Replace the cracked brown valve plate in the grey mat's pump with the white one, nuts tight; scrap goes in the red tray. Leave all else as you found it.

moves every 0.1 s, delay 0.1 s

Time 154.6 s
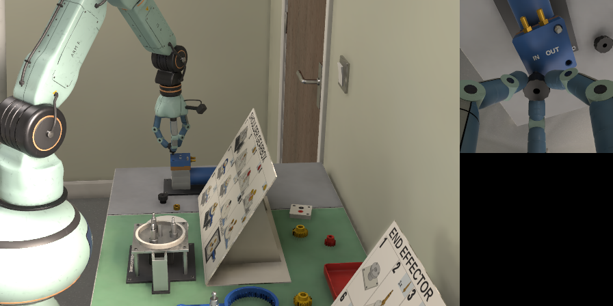C523 R459685695500600500425500434021t500482647i516509646m484510646e426559644

R483488495506529497500
R472503493509541497500
R469515493508548500500
R473522494506551503500
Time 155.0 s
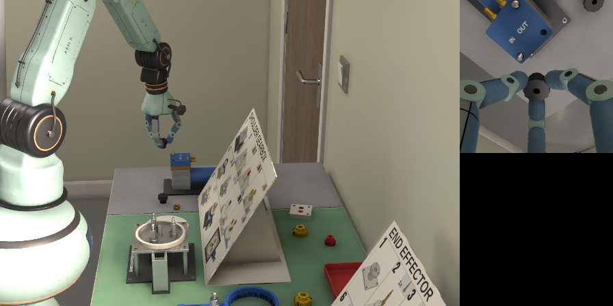C523 R451682693506600508403507478021t500482647i516509646m484510646e420554638

R481528496504551505500
R488533497502551506500
R494536499498550507500
R499536500494546508500
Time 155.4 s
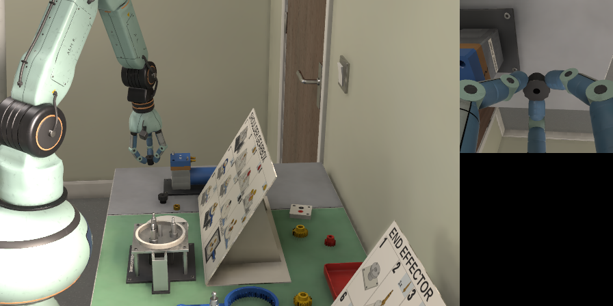C523 R443695691505600508415500553021t500482647i516509646m484510646e420557644

R501533501495536506500
R501529501497524503500
R500521500499512501500
R500513500t500508496i490495495m508494496
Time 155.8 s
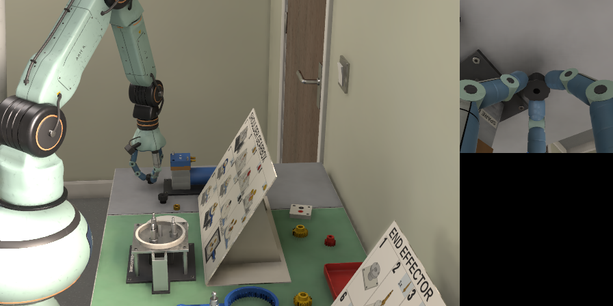C523 R443709691500600500449500586021t500482647i516509646m484510646e427567655

Rt500503499i497498499m503498499
R500501500t500499500i501500500m499501500
Rt500497500i503501500m497502500
Rt500495500i504502500m496502500
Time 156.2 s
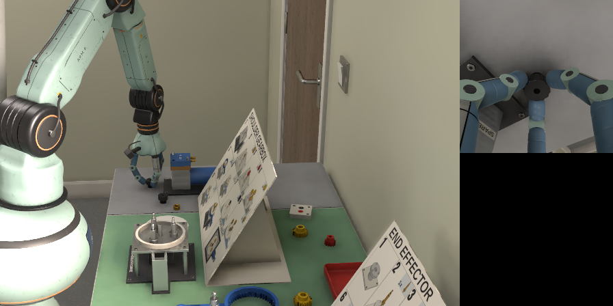C523 R443711691500600500450500586024t500481647i518510647m483511646e428570657

Rt500491500i507504500m493504500
Rt500494500i505503500m496502500
Ri503502500
Ri500501500
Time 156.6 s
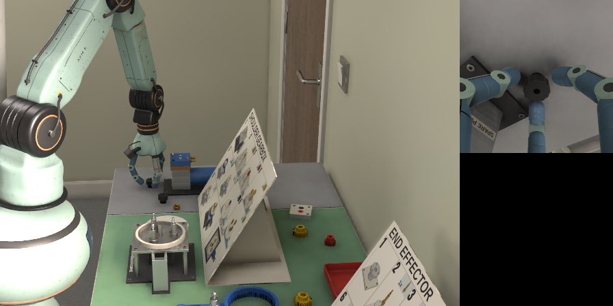C523 R443711691500600500450500586038t500473647i524513647m477514646e428570657

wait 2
R500489500t500488500i510506500m489506501
R500475499501500499500t500482500i516509500m483509501
R499461498505500497500m485508500
R500454499508503495500
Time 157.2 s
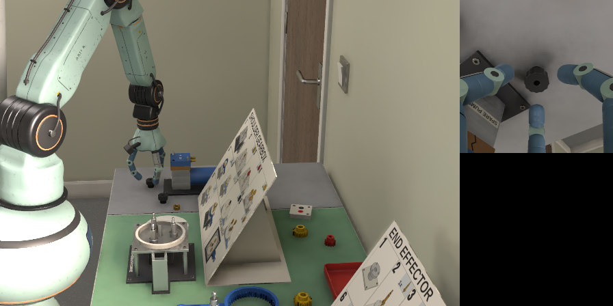C523 R443706691501600501450499586056t500463647i531518647m469518647e426566654

R505453499508516496500
R511459498507531500500
R515468498505543503500
R516476499503549505500
